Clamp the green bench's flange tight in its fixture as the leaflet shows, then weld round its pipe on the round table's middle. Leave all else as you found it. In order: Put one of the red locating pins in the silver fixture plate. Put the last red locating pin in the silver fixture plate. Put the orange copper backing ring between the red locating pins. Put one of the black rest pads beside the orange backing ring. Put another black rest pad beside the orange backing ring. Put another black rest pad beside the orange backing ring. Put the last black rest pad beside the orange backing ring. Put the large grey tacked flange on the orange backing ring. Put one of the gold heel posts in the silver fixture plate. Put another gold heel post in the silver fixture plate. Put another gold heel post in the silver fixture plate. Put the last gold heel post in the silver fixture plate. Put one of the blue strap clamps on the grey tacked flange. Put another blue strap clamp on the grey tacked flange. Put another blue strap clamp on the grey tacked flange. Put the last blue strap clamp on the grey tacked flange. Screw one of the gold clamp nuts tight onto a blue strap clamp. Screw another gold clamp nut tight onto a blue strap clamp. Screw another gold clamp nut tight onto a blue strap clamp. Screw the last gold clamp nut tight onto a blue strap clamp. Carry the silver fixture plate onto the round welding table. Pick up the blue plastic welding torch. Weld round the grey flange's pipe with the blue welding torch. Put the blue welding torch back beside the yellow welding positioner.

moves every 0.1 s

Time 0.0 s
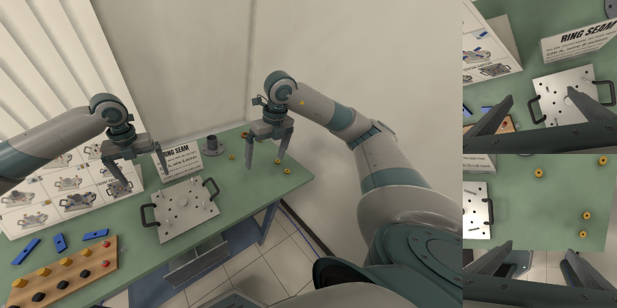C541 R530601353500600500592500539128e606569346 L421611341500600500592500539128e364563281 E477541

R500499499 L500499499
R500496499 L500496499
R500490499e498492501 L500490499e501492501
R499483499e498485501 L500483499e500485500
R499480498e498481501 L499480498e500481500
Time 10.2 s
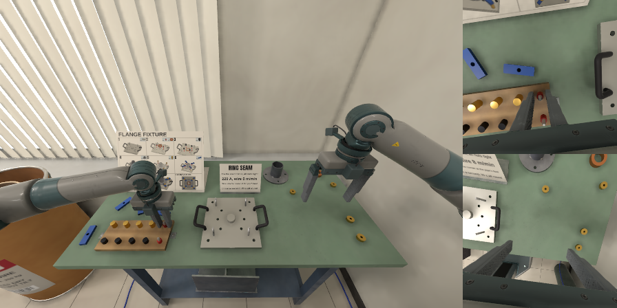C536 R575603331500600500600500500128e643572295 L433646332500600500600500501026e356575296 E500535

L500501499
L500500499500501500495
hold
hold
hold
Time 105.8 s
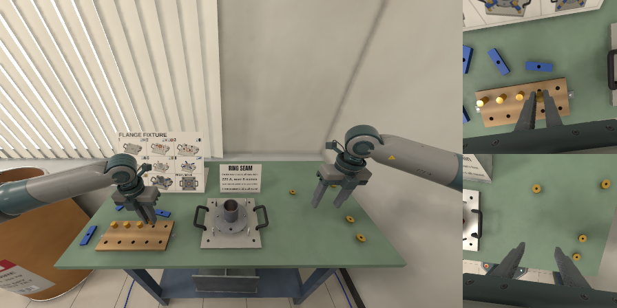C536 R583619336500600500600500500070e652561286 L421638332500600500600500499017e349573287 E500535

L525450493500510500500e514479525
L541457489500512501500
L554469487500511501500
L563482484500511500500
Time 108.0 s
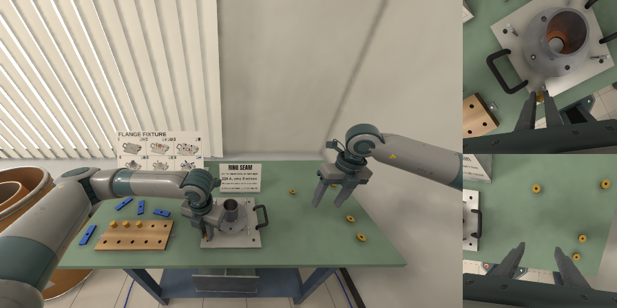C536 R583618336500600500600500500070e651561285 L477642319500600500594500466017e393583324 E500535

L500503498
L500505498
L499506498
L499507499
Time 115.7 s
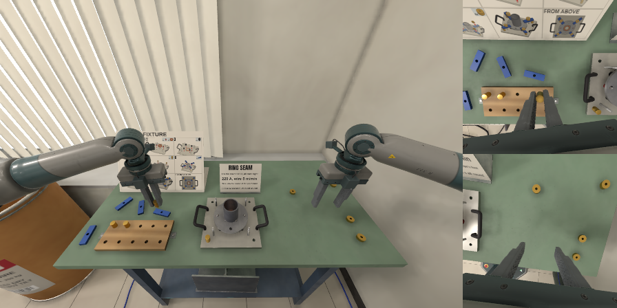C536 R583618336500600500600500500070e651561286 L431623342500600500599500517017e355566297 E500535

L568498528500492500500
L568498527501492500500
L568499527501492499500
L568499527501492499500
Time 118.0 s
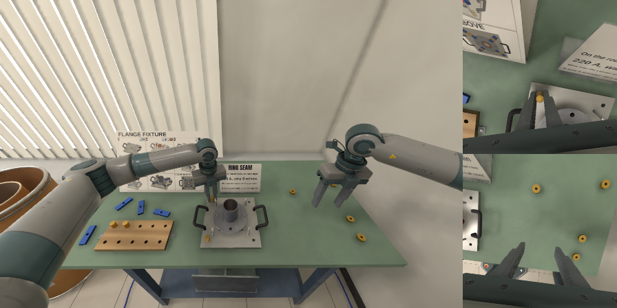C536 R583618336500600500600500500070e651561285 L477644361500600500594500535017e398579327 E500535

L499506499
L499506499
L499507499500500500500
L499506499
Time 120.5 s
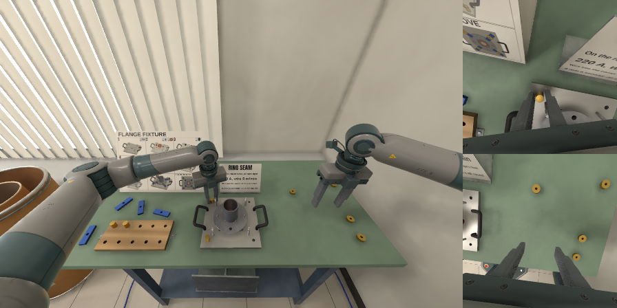C536 R583618336500600500600500500070e651561285 L477645361500600500594500535025e399581327 E500535

L497463498500501500500
L493455496500502500500
L480459492500504500500
L465470487500506500500
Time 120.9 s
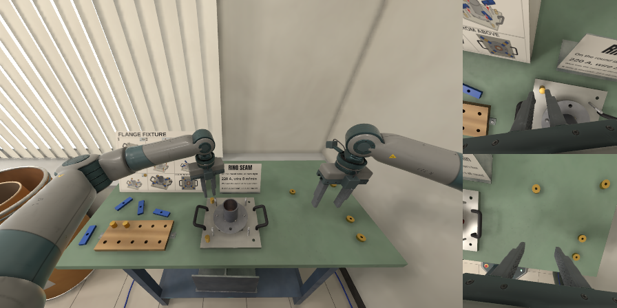C536 R583618336500600500600500500070e651561285 L473633360500600500595500533025e396574328 E500535

L449484482500507500500
L439492478500508500503
L434498475499508500500e442495465
L432499475499508500503e442494461
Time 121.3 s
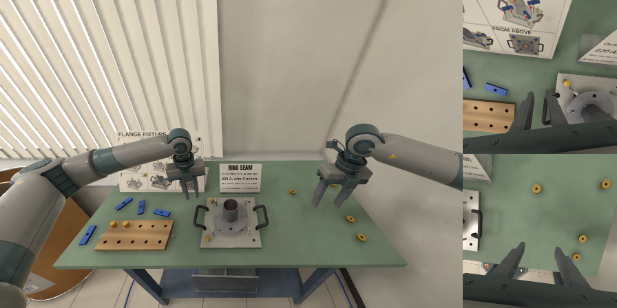C536 R583618336500600500600500500070e651561285 L455630353500600501597500524029e381572319 E500535

L432499474499508500500e443493457
L432499474500508500503
L432499474500507500500
L432499475500507501500
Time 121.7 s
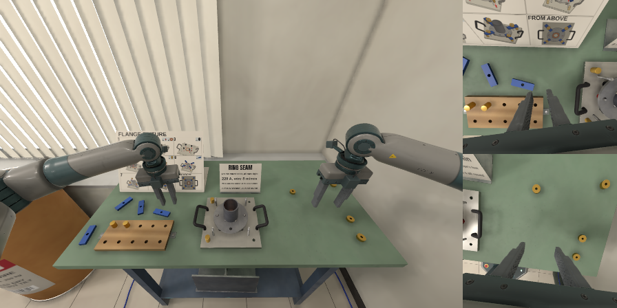C536 R583618336500600500600500500070e651561285 L434630346500600501599499516032e362570304 E500535

L432499475499507501500
L432500475499508501500
L432500475499508500500
L434501475500508500503
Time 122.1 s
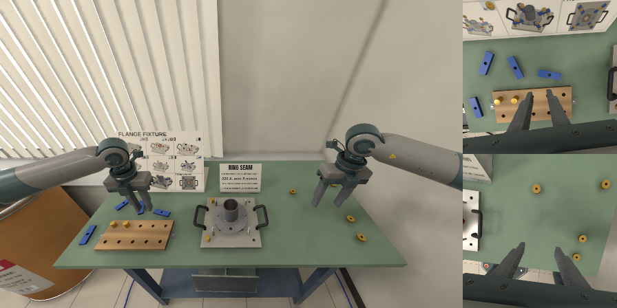C536 R583618336500600500600500500070e652561286 L412630338500600500600500507032e348568286 E500535

L440505477500507500500
L449510480500506501500
L465516487
L480518492
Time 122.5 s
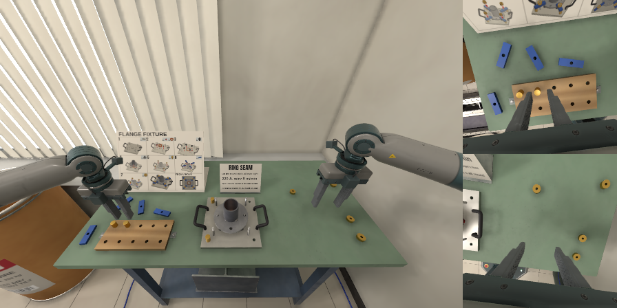C536 R583617336500600500600500500070e652561286 L397634333500600500600500501035e340566271 E500535

L492514496
hold
L500502499500500500500
hold
L500499499
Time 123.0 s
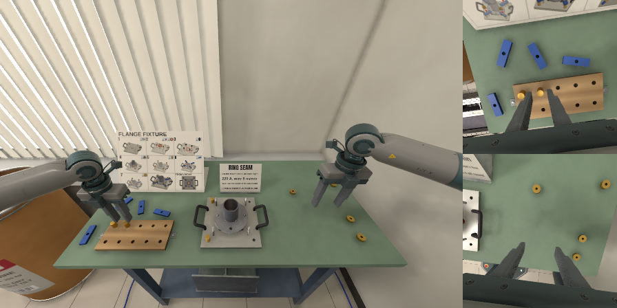C536 R583618336500600500600500500070e651561286 L396637332500600500600500501035e339567269 E500535

L500499499500500500495
L500505499
L500514499500500500496e501502502
L501522498e501504502
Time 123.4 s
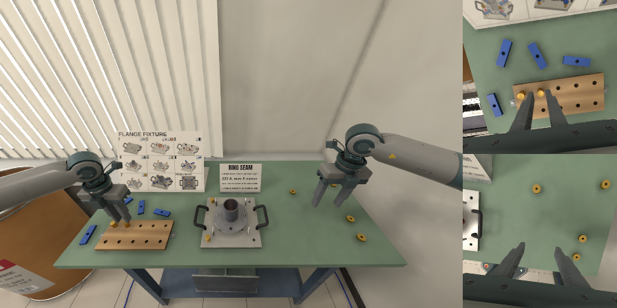C536 R583618336500600500600500500070e651561286 L396638332500600500600500501027e339567269 E500535

L501524498
L500519498
L500512499
L500505499
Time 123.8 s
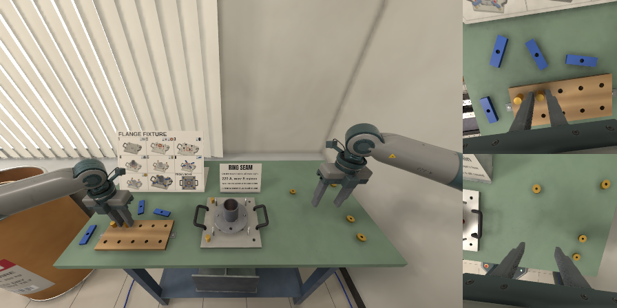C536 R583617336500600500600500500070e652561286 L396645332500600500600500501027e340568269 E500535

L500501499501500500496
hold
hold
L501499499500500500500
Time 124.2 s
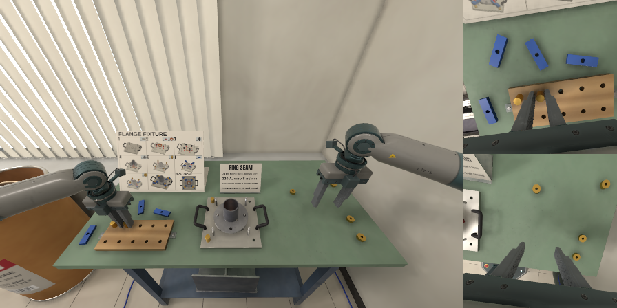C536 R583617336500600500600500500070e652561286 L396645332500600500600500501023e339568268 E500535

L501499499500500500477
hold
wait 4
L500496499
L500490499
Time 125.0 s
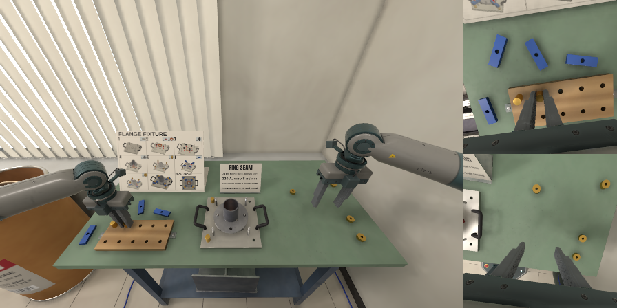C536 R583617336500600500600500500070e652561286 L396645332500600500600500501017e340568269 E500535

L500481499
L502469499500499500500
L507459499500497500500
L520451497500495500500
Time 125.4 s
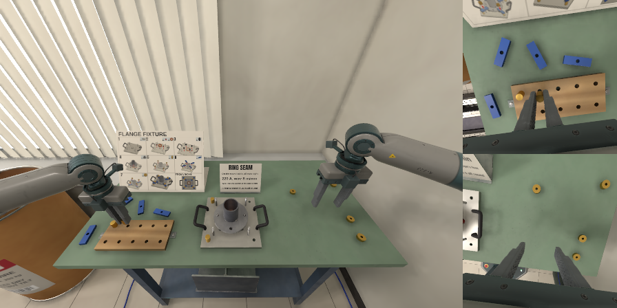C536 R583617336500600500600500500070e652561286 L396638332500600501600500502017e339566268 E500535

L534450496499494500500
L551460494499494500500
L563473493499494500500e525498550
L571487491500495500500e530502555
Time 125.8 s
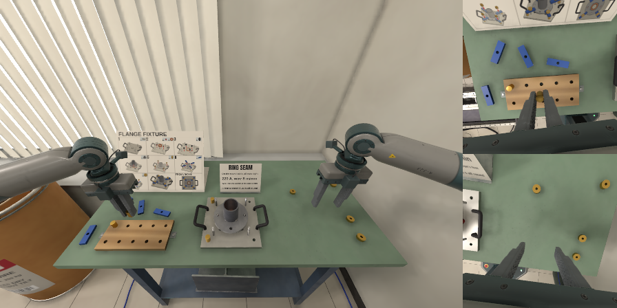C536 R583618336500600500600500500070e652561286 L410624331500600500600500509017e343564278 E500535

L574494491500495500500e536504559
L574498490500495500500
L575498490500495499500
L575499490500495499500
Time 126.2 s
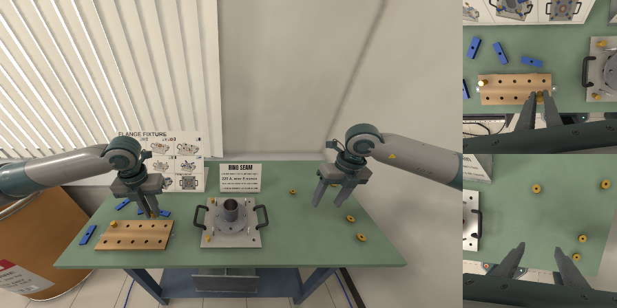C536 R583618336500600500600500500070e651561286 L433623328499600500599501514017e355566297 E500535

L575499490500495499500
L575499491500495499500
L575499491500495499500
L575499491500494499500
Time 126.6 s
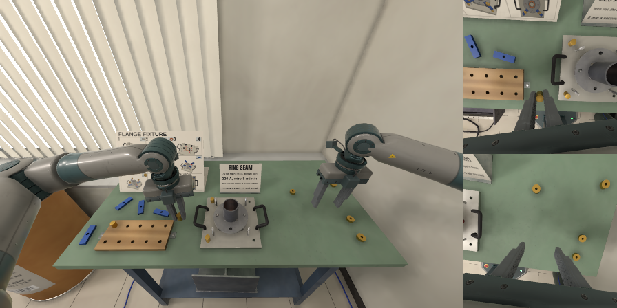C536 R583618336500600500600500500070e651561286 L457623326499600500598501520017e374568315 E500535

L574499490500494500500
L574499490500495500500e574500540
L574499490500495499500e573487535
L574499491500495499500e572481530
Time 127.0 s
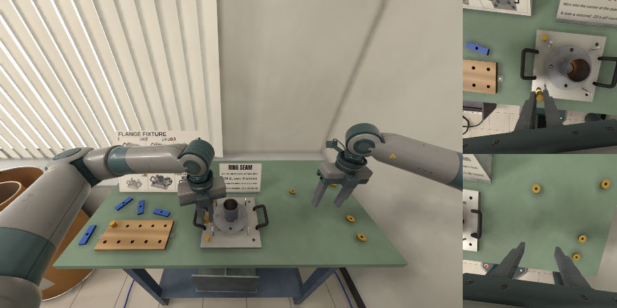C536 R583617336500600500600500500070e651560286 L481623323499600500597501526017e398568329 E500535

L574499491500495499500
L573499491500495499500
L571501491500495499500
L565509492501495499500
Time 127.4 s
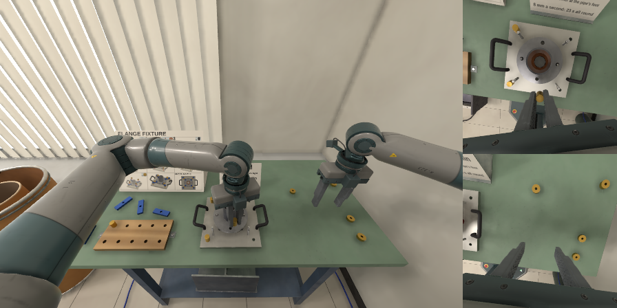C536 R583617336500600500600500500070e651560286 L504622321499600499595501531017e422563336 E500535

L555521493501496499500
L537538494
L519548496
L506546498
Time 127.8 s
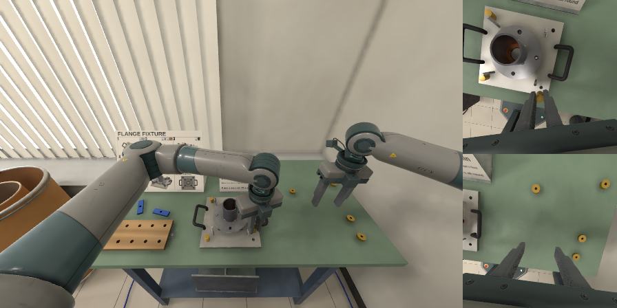C536 R583617336500600500600500500070e650560286 L518632319499600500594501535017e436570337 E500535

L501536499
L499521499
hold
hold
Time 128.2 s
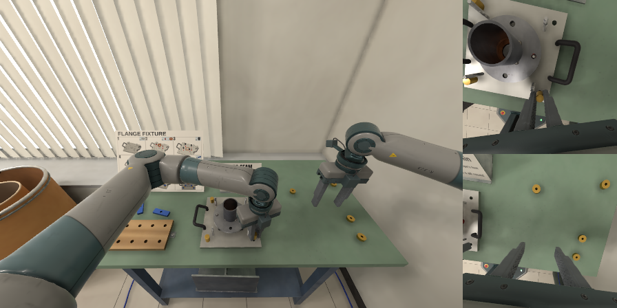C536 R583617336500600500600500500070e651560286 L519641319500600500594500535017e437576336 E500535

hold
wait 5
L498499499
L499501499
L499503499
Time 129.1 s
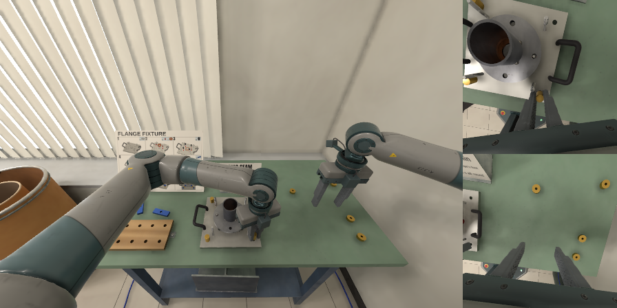C536 R583617336500600500600500500070e651560286 L519642319500600500594500535017e436576336 E500535

L499505499
L499506499
L499506499
L499506499
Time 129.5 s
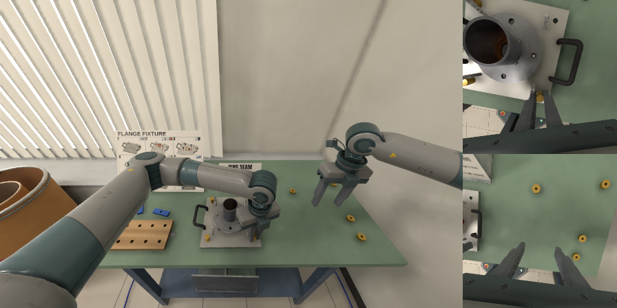C536 R583617336500600500600500500070e651560286 L519644319500600500594500535017e436578336 E500535

L499506499
L499506499
hold
hold
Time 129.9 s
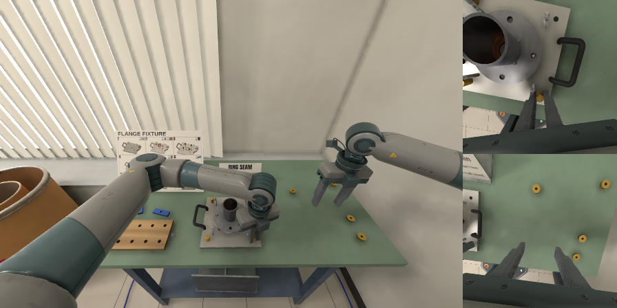C536 R583617336500600500600500500070e651560286 L519646319500600500594500535017e436579336 E500535

hold
L499499499
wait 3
L499499499500500500514
L499499499500500500508
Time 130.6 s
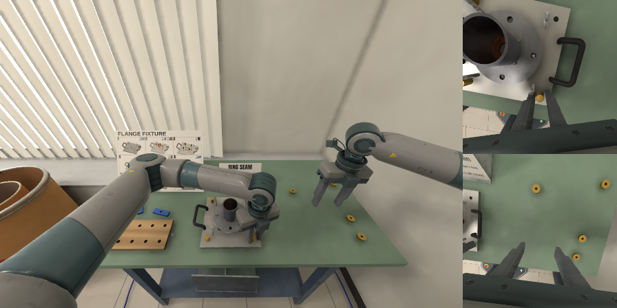C536 R583617336500600500600500500070e651560286 L519645319500600500594500535031e436579336 E500535

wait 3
L499500499
hold
L499492498
L499480499
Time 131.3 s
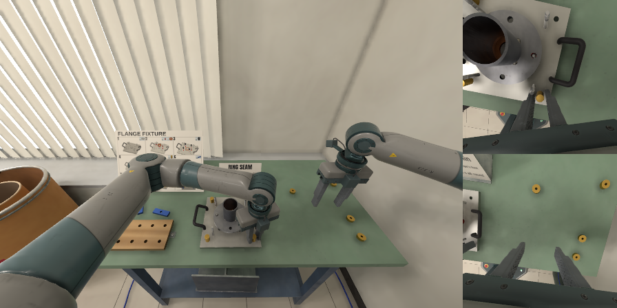C536 R583617336500600500600500500070e651560286 L519645319500600500594500535025e436579336 E500535

L498464499
L494454500500501500500
L480458501500503500500
L463469502500504500500
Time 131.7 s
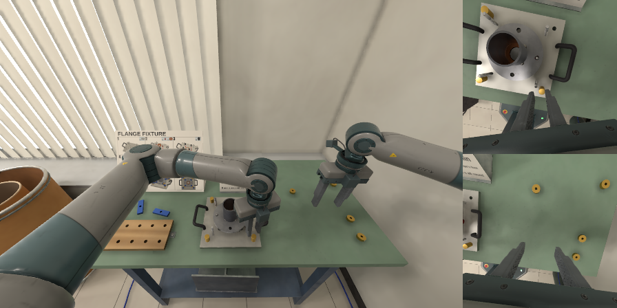C536 R583617336500600500600500500070e650560286 L516632319500600500594500533025e435571337 E500535

L445483504500505500500
L434492506500505500500
L428497506500505500500
L427499506500505500503
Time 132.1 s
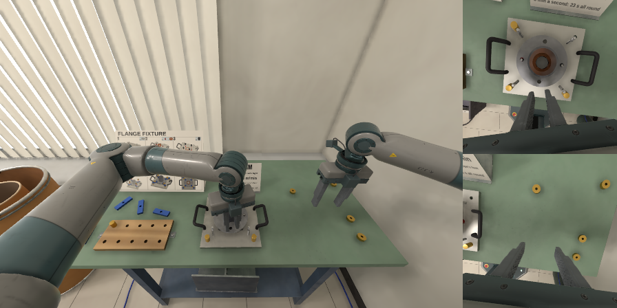C536 R583617336500600500600500500070e651560286 L496629321500600500596499528025e416569335 E500535

L426499505500505500500
L426499506500505501500
L425499506499505501500e424493466
L425499506499505501500
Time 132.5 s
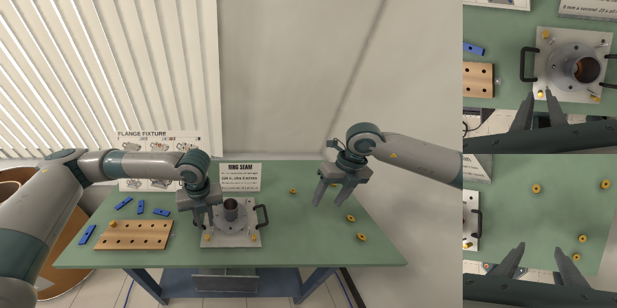C536 R583617336500600500600500500070e651560286 L473629323501600500597499522028e391568326 E500535

L425499506500505501500
L426499506500505501503
L426500506500505501500
L426500506500505501500
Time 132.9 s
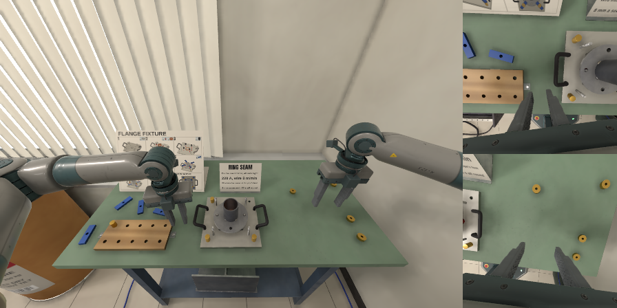C536 R583617336500600500600500500070e651560286 L450629326500600500599500517031e369566311 E500535

L425500506500505500500
L425499506500505500500
L425499506500505500500
L426499506500505501503e462490444
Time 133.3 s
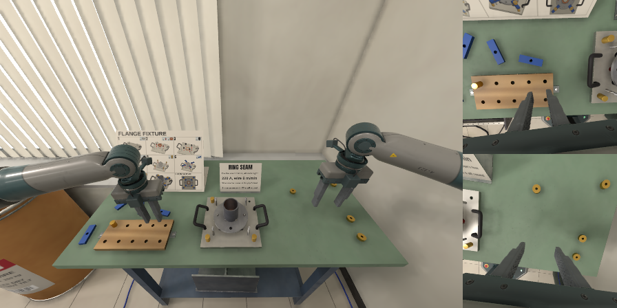C536 R583617336500600500600500500070e652560286 L426629328501600500599499511032e352565292 E500535

L426499506500505501500
L426499506501505501500
L426500506501505501500
L427500506501505501500
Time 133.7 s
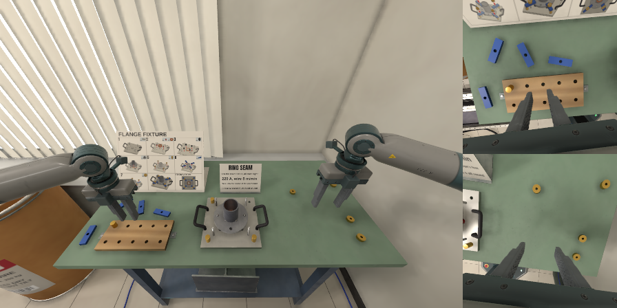C536 R583618336500600500600500500070e652561286 L403630330501600500600499506034e341562274 E500535

L433504506500505501500
L441509505500504501500
L457515503
L474518502
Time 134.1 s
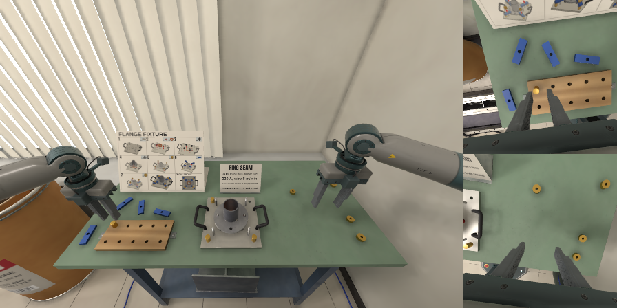C536 R583618336500600500600500500070e652561286 L385634332500600500600500501034e337562263 E500535

L488515500
hold
hold
hold
hold
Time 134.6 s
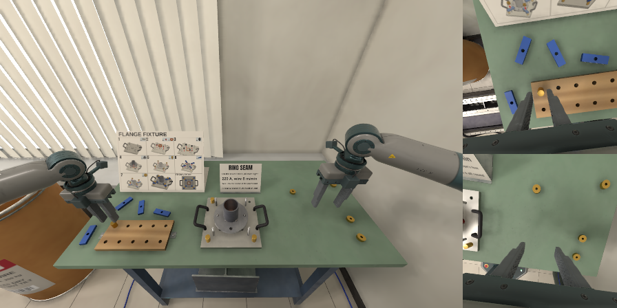C536 R583618336500600500600500500070e652561286 L383637332500600500600500501034e337562261 E500535

hold
hold
L502499500
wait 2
L501499499
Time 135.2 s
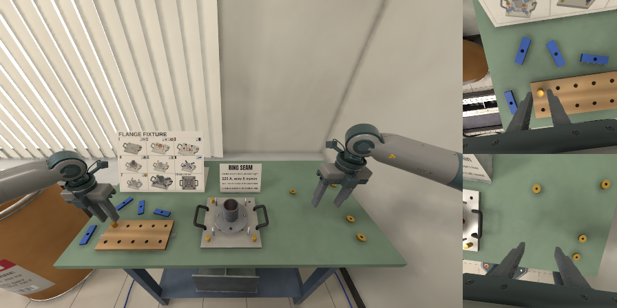C536 R583618336500600500600500500070e652561286 L383637332500600500600500501034e337562262 E500535

hold
hold
L500509498500501500496
L501518498500501500493
L501525498
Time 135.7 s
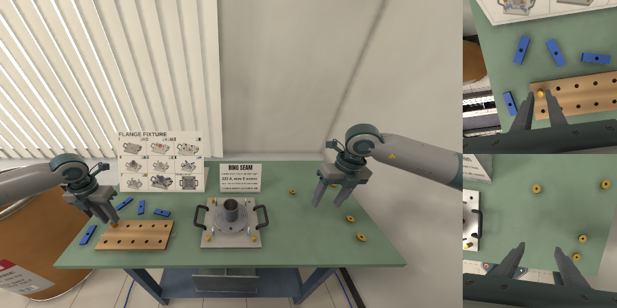C536 R583618336500600500600500500070e651561286 L383640332500600500600500501027e337563262 E500535

L501524498
L500516499
L500508499
L500502499
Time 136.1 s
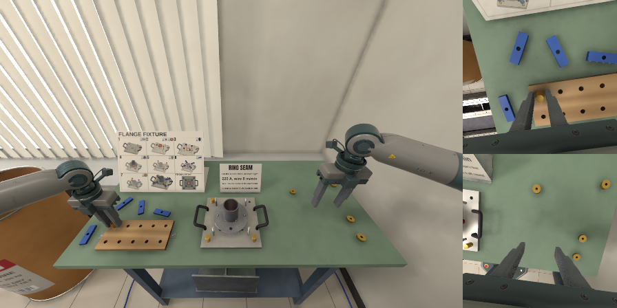C536 R583618336500600500600500500070e652561286 L384645332500600500600500500027e337565262 E500535

L500500499501500500496
hold
L500499499
hold
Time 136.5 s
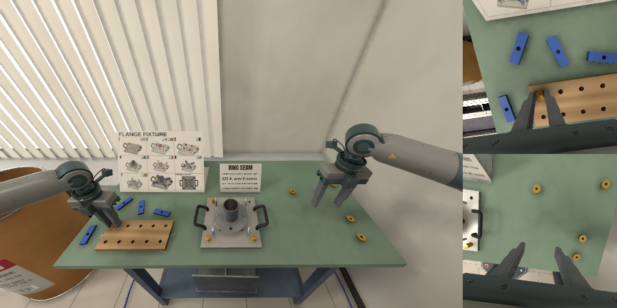C536 R583618336500600500600500500070e652561286 L383646332500600500600500500023e337565262 E500535

L501499499500500500477
hold
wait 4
L500497499
L500491499
